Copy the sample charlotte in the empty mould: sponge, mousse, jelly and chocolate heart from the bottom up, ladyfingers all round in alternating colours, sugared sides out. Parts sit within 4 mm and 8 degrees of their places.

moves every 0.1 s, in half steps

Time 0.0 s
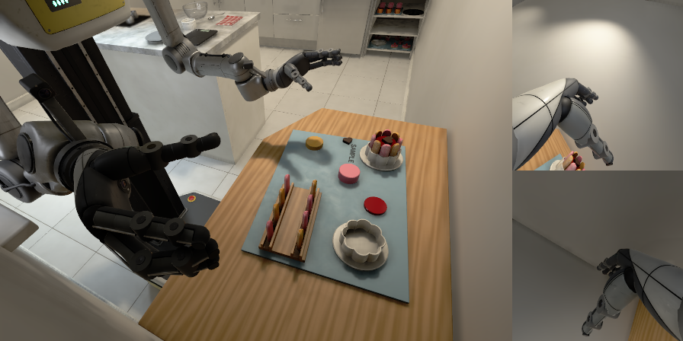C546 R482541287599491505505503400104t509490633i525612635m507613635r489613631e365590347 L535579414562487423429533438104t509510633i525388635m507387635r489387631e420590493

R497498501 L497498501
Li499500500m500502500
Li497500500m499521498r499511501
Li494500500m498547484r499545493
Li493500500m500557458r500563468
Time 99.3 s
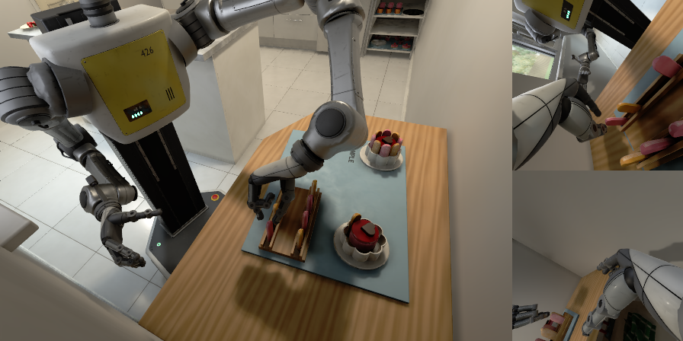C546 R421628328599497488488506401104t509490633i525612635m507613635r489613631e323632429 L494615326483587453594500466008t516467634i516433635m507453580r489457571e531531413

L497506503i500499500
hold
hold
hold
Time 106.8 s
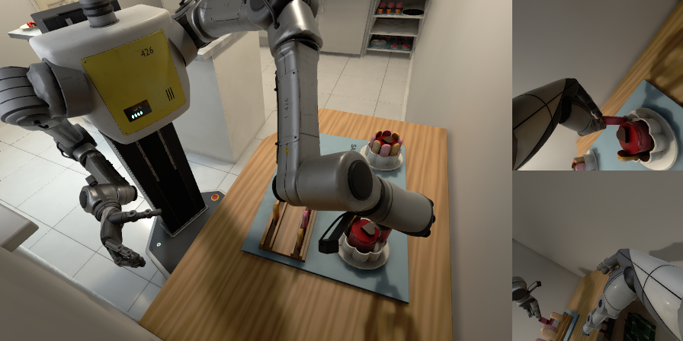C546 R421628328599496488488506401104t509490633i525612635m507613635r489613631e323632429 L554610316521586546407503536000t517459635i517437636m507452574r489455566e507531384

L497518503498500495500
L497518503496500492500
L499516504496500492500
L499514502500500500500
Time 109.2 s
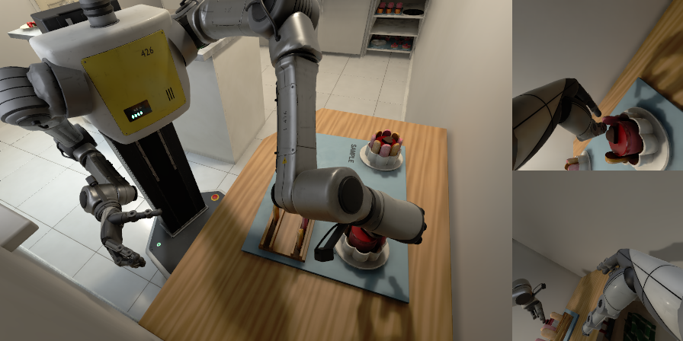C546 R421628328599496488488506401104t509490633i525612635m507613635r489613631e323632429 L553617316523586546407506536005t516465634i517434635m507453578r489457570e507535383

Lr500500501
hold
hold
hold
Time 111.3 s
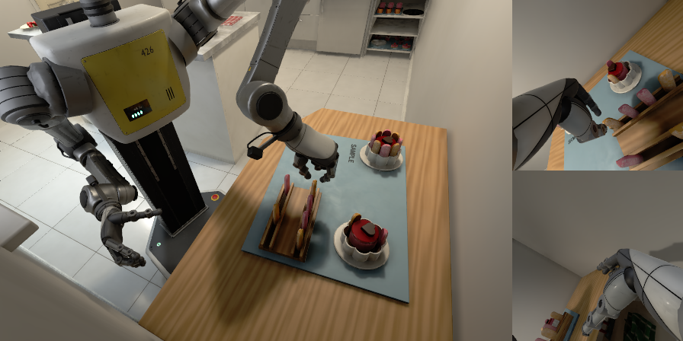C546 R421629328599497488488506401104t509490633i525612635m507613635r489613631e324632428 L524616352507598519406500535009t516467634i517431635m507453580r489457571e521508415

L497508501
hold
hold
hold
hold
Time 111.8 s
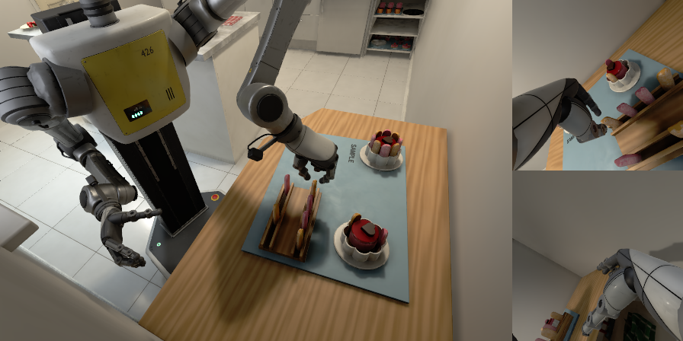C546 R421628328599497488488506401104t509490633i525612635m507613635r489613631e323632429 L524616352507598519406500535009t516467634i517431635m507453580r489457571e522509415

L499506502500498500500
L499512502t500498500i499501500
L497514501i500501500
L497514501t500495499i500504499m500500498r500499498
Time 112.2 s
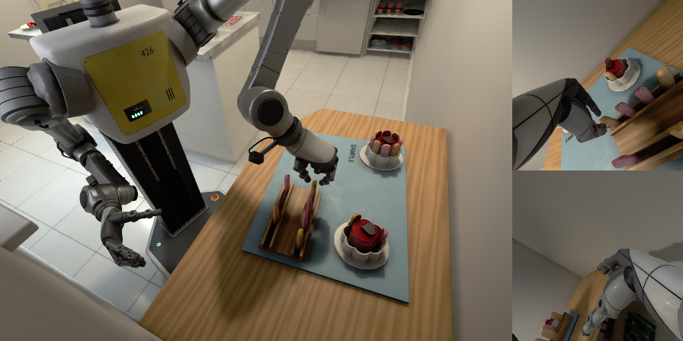C546 R421628328599497488488506401104t509490633i525612635m507613635r489613631e323632429 L524618352507598520406500534007t516466634i516432635m507453580r489457571e522510414

Lt500499500i500501500m499500500r500499500
Lt500497499i500503499m500500499r500500499
Lt500501501i500499501m500500501r500501501
Lt500498501i500503501
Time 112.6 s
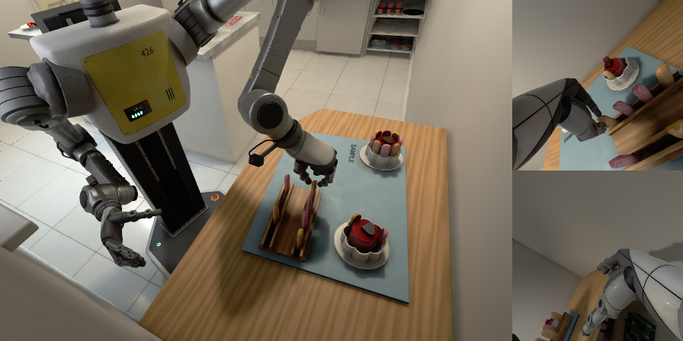C546 R421628328599497488488506401104t509490633i525612635m507613635r489613631e323632429 L523619352507598520406500534004t516464634i517434635m507453579r489457571e522511413

Lt500497501r500500501
Lt501495500i501506500
Lt501494500i501507500
Lt500498499i500503499
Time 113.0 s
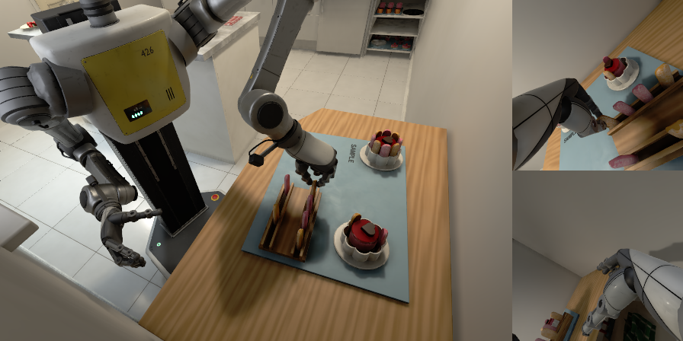C546 R421628328599497488488506401104t509490633i525612635m507613635r489613631e323632429 L523619352507598520406500534000t517461635i517438637m507453580r489457571e522511413

Lt501495498i501506498m500500499r500500498
L499500502t501494498m500500497r500500497
Lt501492498i501507498r500500497
Lm500500497r500500497
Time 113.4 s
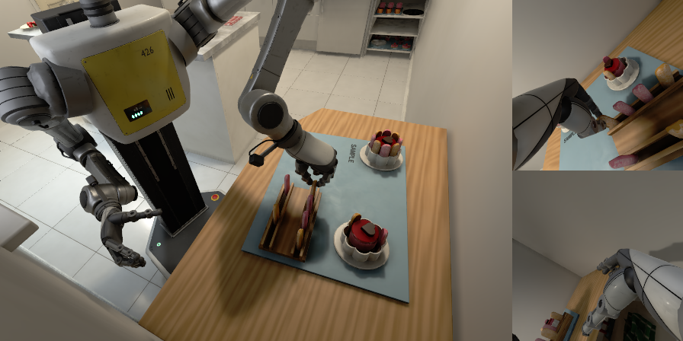C546 R421628328599497488488506401104t509490633i525612635m507613635r489613631e323632429 L524619352507598520406500534000t517460635i517438636m507453577r489457569e523511413

hold
Lm500500497r500499498
L499488502
L499470502500502500500
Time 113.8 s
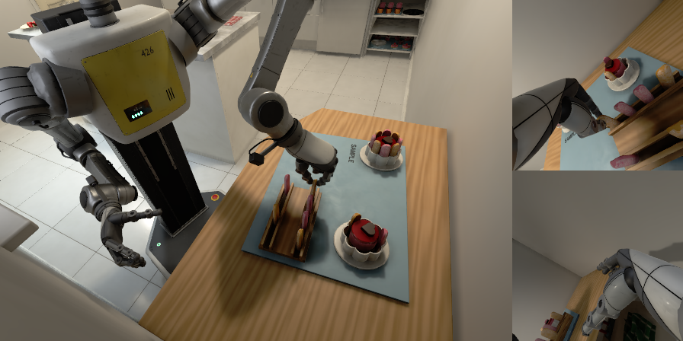C546 R421628328599497488488506401104t509490633i525612635m507613635r489613631e323632429 L524618352507598520406500534000t517460635i517438636m507453574r489456566e522511414

L497452501500514500500
L497442501500532500500e500464545
L503444499500546500500e508466559
L506452496500552500500e517480564
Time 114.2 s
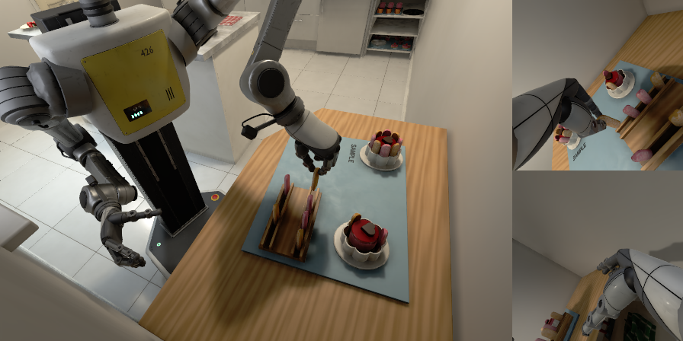C546 R421628328599496488488506401104t509490633i525612635m507613635r489613631e323632429 L524606351512598517418500557000t517460635i517438636m507453574r489455566e523503423

L512460492500554500500e520492565
L515466489499556502500e521498563
L518472485499556502500e523506560
L522478482499556502500e532526557
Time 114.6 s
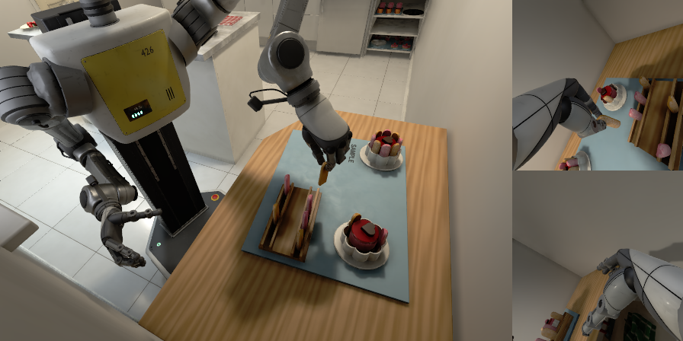C546 R421628328599496488488506401104t509490633i525612635m507613635r489613631e323632428 L527600349517598513444499583000t517460635i517438636m507453574r489455566e527502436

L527486478497556501500e531532548
L535490475497554501500e519520530
L538494472500554500500e510512514
L538498467500556500500e509514504
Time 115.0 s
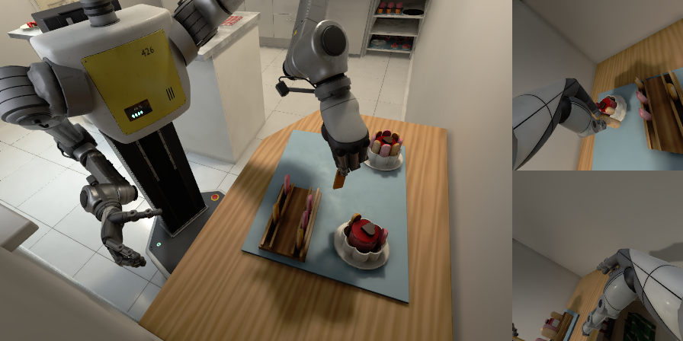C546 R421628328599497488488506401104t509490633i525612635m507613635r489613631e324632429 L535598343521598505483499598000t517460635i517438636m507453574r489455566e531506443

L535498468499552502500e504508491
L534498472497548501500e498504482
L531496473498544499500e508520484
L532496471499544497500e532562495
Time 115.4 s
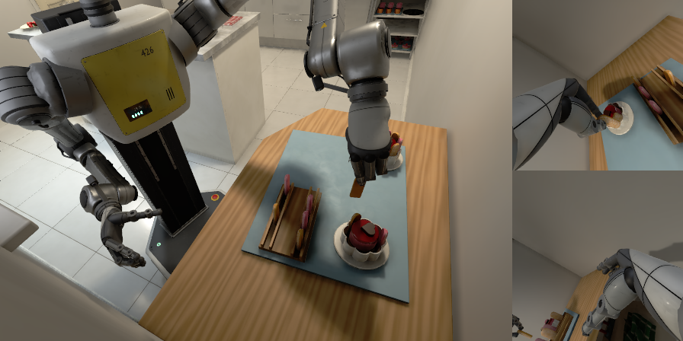C546 R421628328599497488488506401104t509490633i525612635m507613635r489613631e324632429 L543598335520598496523499597000t517460635i517438636m507453574r489455566e532509440

L534498472501546498500e544592497
L535502475500550500500e539598487
L533502474500554500500e527594467
L531506473500556500500e514586450
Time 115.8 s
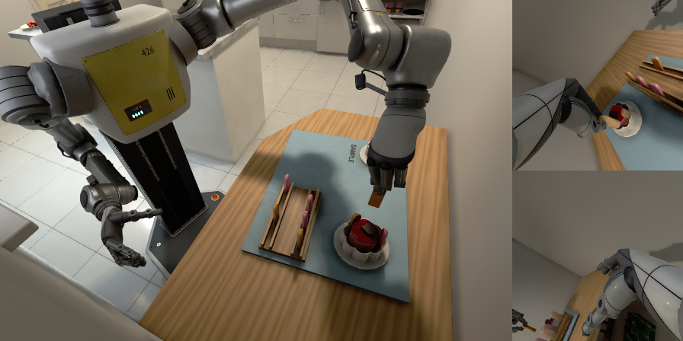C546 R421628328599497487488506401104t509490633i525612635m507613635r489613631e324632429 L552599329517598489558499582000t517460635i517438636m507453574r489455566e540529437

L526512476500558500500e502578437
L520520482500556500500e492564429
L516528487500552500500
L510530491499542497500
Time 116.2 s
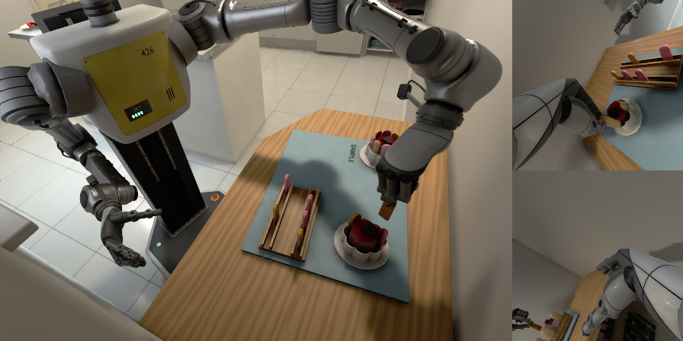C546 R421628328599497487488506401104t509490633i525612635m507613635r489613631e323632429 L556604325510598483585500552000t517460635i517438636m507453574r489455566e539543423

L503534497501526498500
L502524501501512498500
L499510502t500494499
L497500501
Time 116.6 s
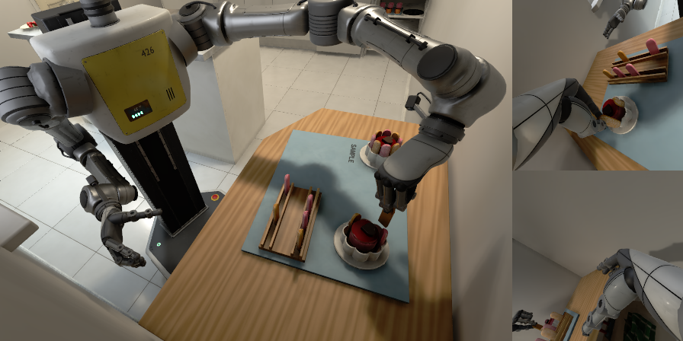C546 R421628328599497488488506401104t509490633i525612635m507613635r489613631e323632429 L556608325509598482589500545000t517461635i517438636m507453574r489455566e538549418

hold
L498498499500502500500
hold
L497498501
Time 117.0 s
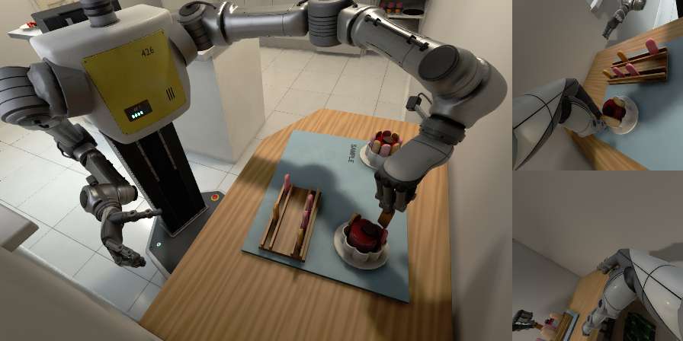C546 R421628328599497488488506401104t509490633i525612635m507613635r489613631e323632429 L556609324509598482590500544000t517461635i517438636m507453574r489455566e537549418

hold
hold
hold
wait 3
L486502497497502501500
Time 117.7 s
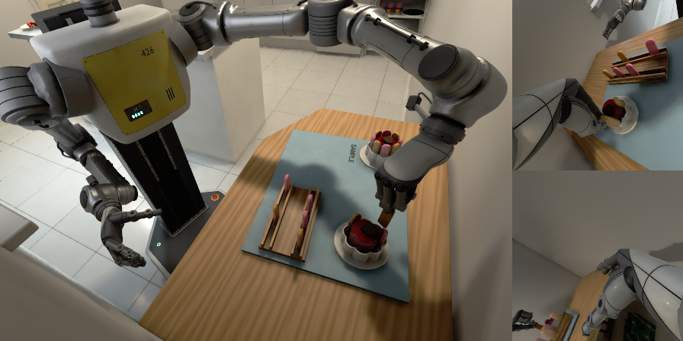C546 R421628328599497488488506401104t509490633i525612635m507613635r489613631e323632429 L556608324509598482590500544000t517461635i517438636m507453574r489455566e537549418

L479508494497504501500
L482516496
L491520496
L494520500502500494500
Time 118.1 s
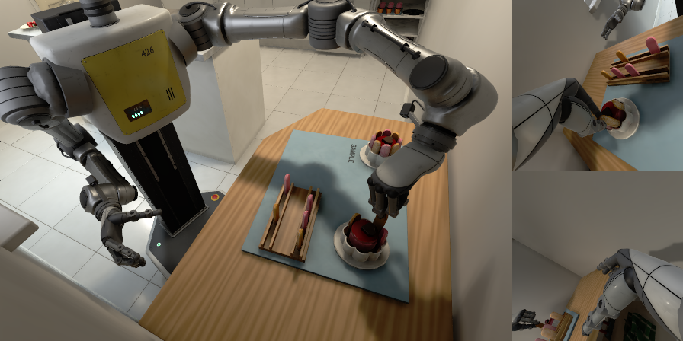C546 R421628328599497488488506401104t509490633i525612635m507613635r489613631e323632429 L553612323508598481591501542000t517461635i517438636m507453574r489455566e538551418

L496520500504500489500
L497518501502500494500e496500494
L499518502497500503500
hold
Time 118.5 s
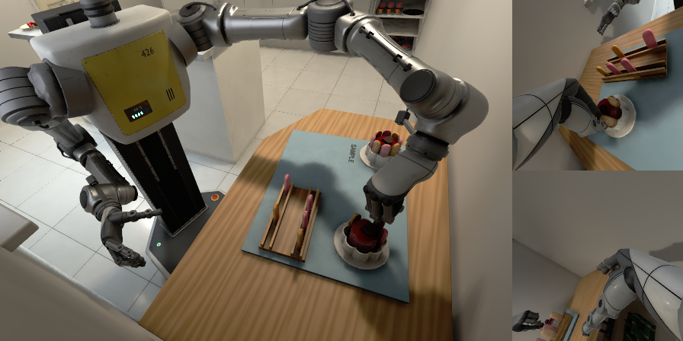C546 R421628328599497488488506401104t509490633i525612635m507613635r489613631e323632429 L553616323512598482591497542000t517461635i517438636m507453574r489455566e537552417

hold
hold
L497498501
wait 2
Lt500497499i500503499
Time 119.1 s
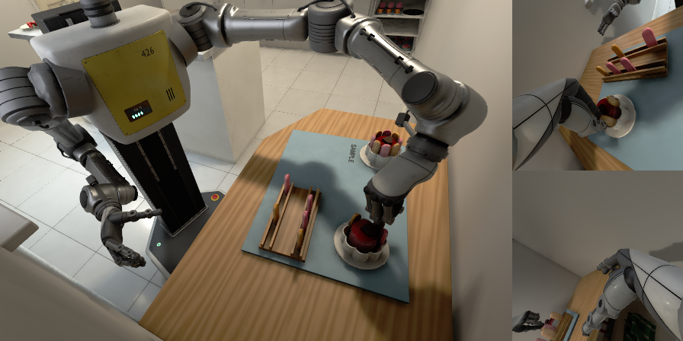C546 R421628328599497488488506401104t509490633i525612635m507613635r489613631e323632429 L554617323511598481591498542000t517461635i517438636m507453574r489455566e538552417

Lt500499500i500501500
Lt500501500i500499500
hold
Lt500501500i500499500
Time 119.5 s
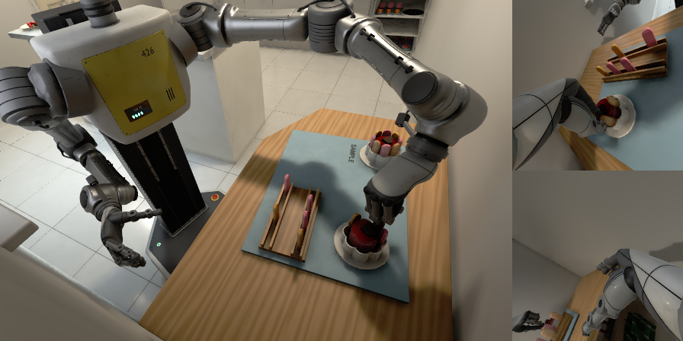C546 R421628328599497488488506401104t509490633i525612635m507613635r489613631e323632429 L553617323511598481591498542001t516462635i517437636m507453574r489455566e538552417

Lt500501500i500498500
Lt499505499i499495499
Lt499503499i499497499m500500502r500501503
Lr500501504
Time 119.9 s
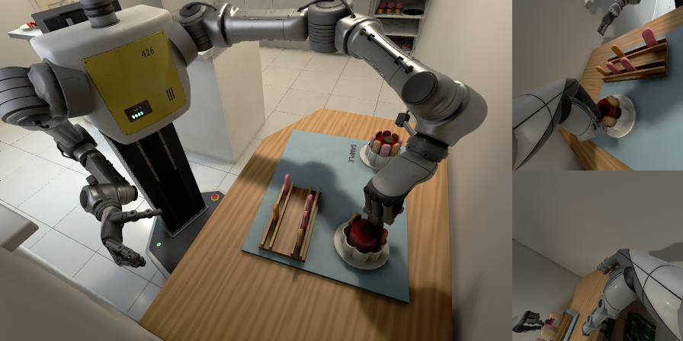C546 R421628328599497488488506401104t509490633i525612635m507613635r489613631e323632429 L554617323511598481591498542006t516466635i517434635m507453575r489456568e538552417

Lt500499500m500499504r500501504
Li500501500m500500502
Lm500500502
Lm500500502r500500501
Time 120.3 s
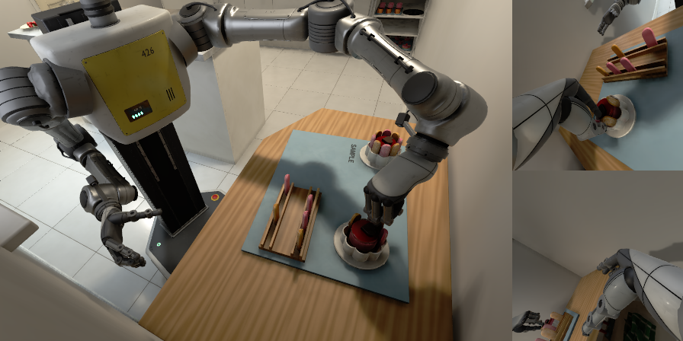C546 R421628328599497488488506401104t509490633i525612635m507613635r489613631e323632429 L554617323511598481591498542005t516465635i517434635m507453578r489457571e538552417

hold
Lm500500502
hold
hold
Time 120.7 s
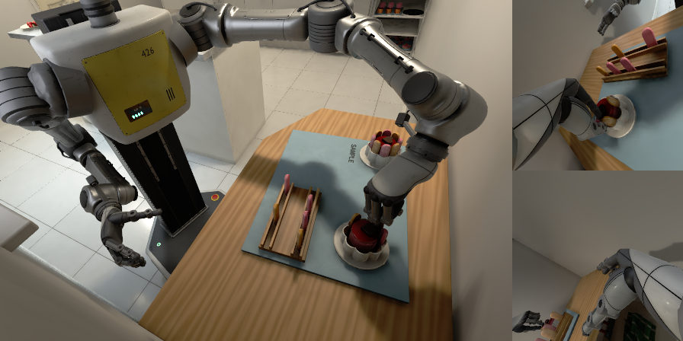C546 R421628328599497488488506401104t509490633i525612635m507613635r489613631e323632429 L554617323511598481591498542005t516465635i517435635m507453580r489457571e538552417

hold
hold
hold
hold
L492480504500502500500
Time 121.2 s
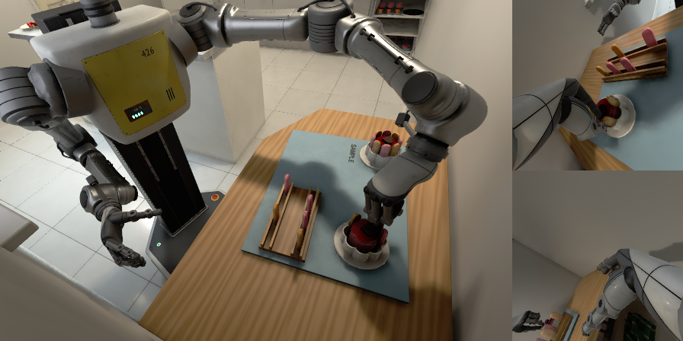C546 R421628328599497488488506401104t509490633i525612635m507613635r489613631e323632429 L554617323511598481591498542005t516465635i517435635m507453580r489457571e538552417

L485464505498506499500t500501500i500499500
L463464512494516498500t500503500i500497500
L440472518493526497500
L425484523490532498500e511488534
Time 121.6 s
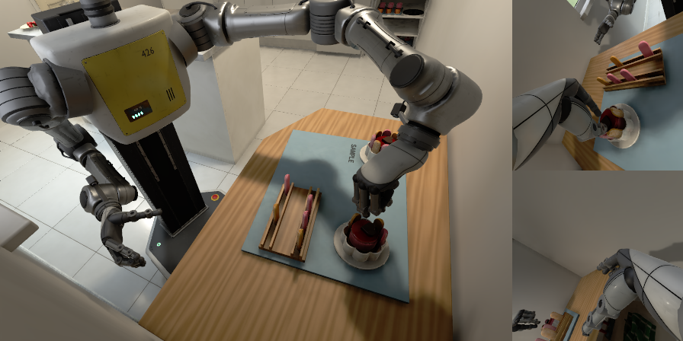C546 R421628328599496488488506401104t509490633i525612635m507613635r489613631e323632429 L546610325510597476595498532008t516467635i517433635m507453580r489457571e539549422

L416494524487534500500e512494532
L412500525487534500500e510502529
L411500527489534500500e508506524
L411500527489534502500e506508517
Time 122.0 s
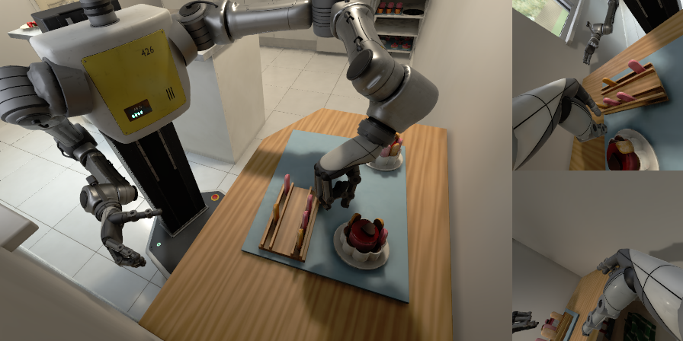C546 R421628328599496488488506401104t509490633i525612635m507613635r489613631e324632429 L528610330504594466600498507009t516468635i517432635m507453580r489457571e542548430

L411500527489534502500e504506517
L412500525489534502500
L414500523490534505500
L421508522490534505500
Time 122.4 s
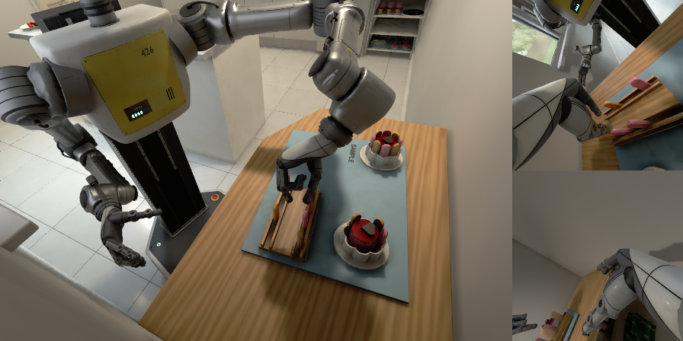C546 R421628328599497488488506401104t509490633i525612635m507613635r489613631e324632429 L509610334493591458598499482009t516468635i517432635m507453580r489457571e543550432

L433518520490532505500e500520496
L456524514492522504500e500522496
L480528508497512503500e500526496
L493520502e498516493
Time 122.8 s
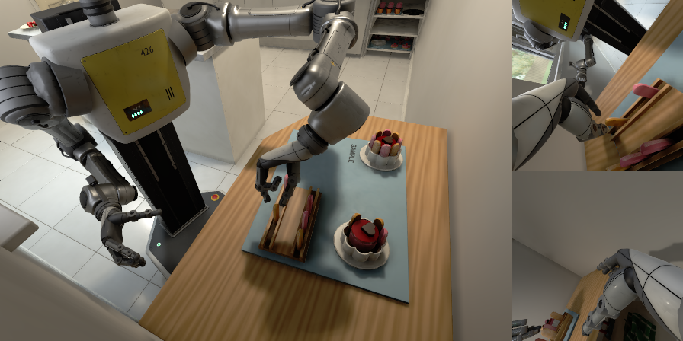C546 R421628328599496488488506401104t509490633i525612635m507613635r489613631e324631429 L498615337484588455594500466009t516468635i517432635m507453580r489457571e543555431

Le498506493
Re499504497
L497496501
hold
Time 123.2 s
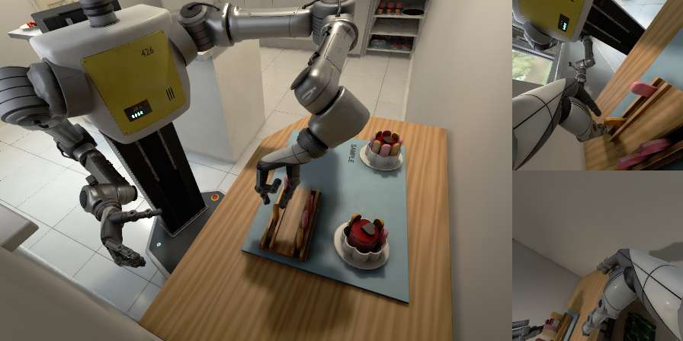C546 R421628328599497488488506401104t509490633i525612635m507613635r489613631e324632429 L498616337483588455594500465009t516468635i517432635m507453580r489457571e543555431

hold
hold
L501506503
L501512503498500499500t501497500i500501500
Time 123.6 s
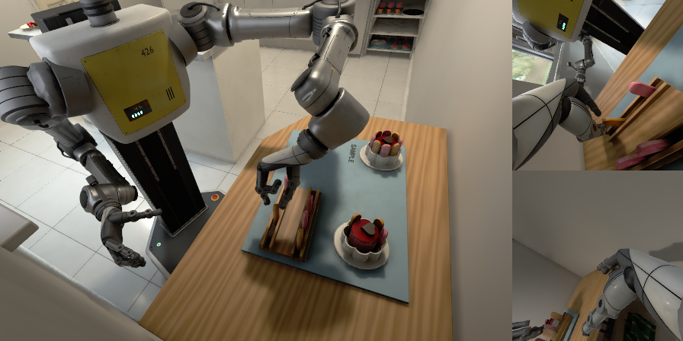C546 R421628328599497488488506401104t509490633i525612635m507613635r489613631e324632429 L498617337483588455594500465009t516468635i517432635m507453580r489457571e543555431

L501516503t501494499i500503499m500500499
L499514502t501494499i500504499m500500497r500499497
L497508501t500501500i500501500m499500500r500499500
Lt500502500r500500501
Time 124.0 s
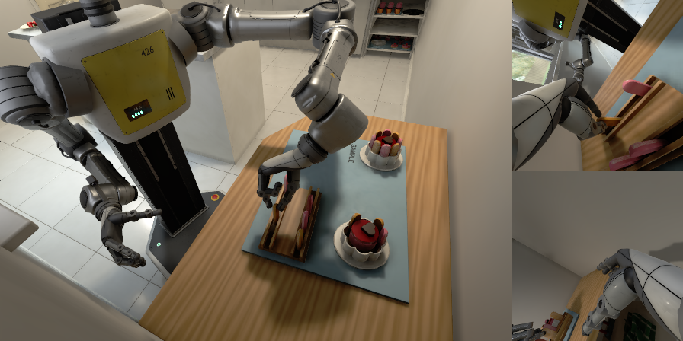C546 R421628328599497488488506401104t509490633i525612635m507613635r489613631e324632429 L499620337483587454594500465002t516463634i517435635m507453579r489456570e543557431

Lm500500502
Lt500499500
Lt501496500i500504500
hold
Lt500496500i500504500
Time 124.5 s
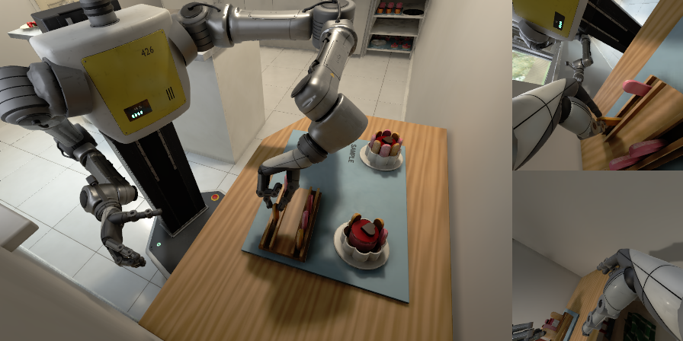C546 R421628328599497488488506401104t509490633i525612635m507613635r489613631e324632429 L499620337483587454594500465001t517462634i517437635m507453580r489457571e543557431

Lt500501500i500501500
Lt500497499i501504499m500500498r500500499
Lm500500497r500500497
Lt500495499m500500496
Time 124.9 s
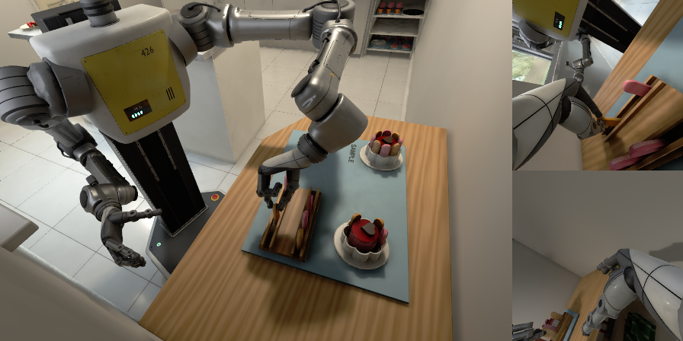C546 R421628328599497488488506401104t509490633i525612635m507613635r489613631e324632429 L499620337483587454594500465000t517461634i518438635m507453579r489456570e543557431

Lm500500497r500500497
Lm500500497r500499497
hold
L498496499
L498478499500498500500
